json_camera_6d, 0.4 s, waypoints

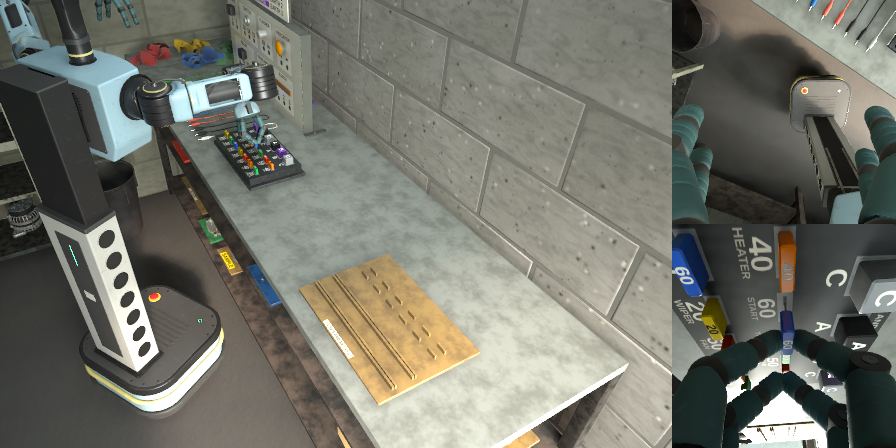R -273 -282 1774, 26 93 28, 87 -35 35, 1, tips 19 -6 130, 19 11 130, -19 3 130, -19 -6 130. L -726 -682 1741, -1 78 62, 86 32 -39, 112, tips 19 66 131, 19 -66 131, -19 -66 131, -19 66 131. Base. Camera 1828, 1 -78 -63
{"right": {"position": [-0.273, -0.282, 1.774], "rotation": [-0.423, -0.147, 0.894, 0.868, -0.349, 0.353], "gripper": 0.001, "thumb": [0.019, -0.006, 0.130], "index": [0.019, 0.011, 0.130], "middle": [-0.019, 0.003, 0.130], "ring": [-0.019, -0.006, 0.130]}, "left": {"position": [-0.726, -0.682, 1.741], "rotation": [0.504, -0.535, 0.678, 0.864, 0.323, -0.387], "gripper": 0.112, "thumb": [0.019, 0.066, 0.131], "index": [0.019, -0.066, 0.131], "middle": [-0.019, -0.066, 0.131], "ring": [-0.019, 0.066, 0.131]}, "base": [0.000, 0.000, 0.000]}

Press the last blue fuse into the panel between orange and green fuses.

{"right": {"position": [-0.273, -0.272, 1.783], "rotation": [-0.423, -0.149, 0.894, 0.868, -0.351, 0.352], "gripper": 0.000, "thumb": [0.019, 0.022, 0.112], "index": [0.019, -0.033, 0.092], "middle": [-0.019, -0.037, 0.092], "ring": [-0.019, 0.034, 0.093]}, "left": {"position": [-0.726, -0.682, 1.741], "rotation": [0.504, -0.536, 0.677, 0.864, 0.323, -0.386], "gripper": 0.112, "thumb": [0.019, 0.066, 0.131], "index": [0.019, -0.066, 0.131], "middle": [-0.019, -0.066, 0.131], "ring": [-0.019, 0.066, 0.131]}, "base": [0.000, 0.000, 0.000]}
